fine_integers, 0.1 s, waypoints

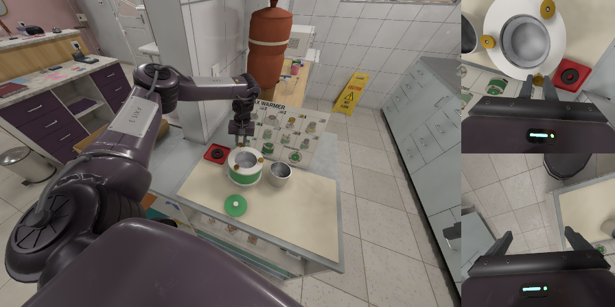R 458 -353 336, 0 0 -100, 0 100 0, 110. L 594 300 168, 0 0 -100, -43 90 0, 22. Base. Head 34 48. Camera 123 43 695, 55 37 -74, 55 -83 0
45850,-35302,33590,5,-31414,32,11000,59372,29974,16832,-6886,30628,-24,2213,0,0,0,5856,8370

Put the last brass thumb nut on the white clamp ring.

45820,-35287,33608,-11,-31401,1,11000,59355,30050,16630,-6770,30634,30,1230,-12,-5,1,5851,8369
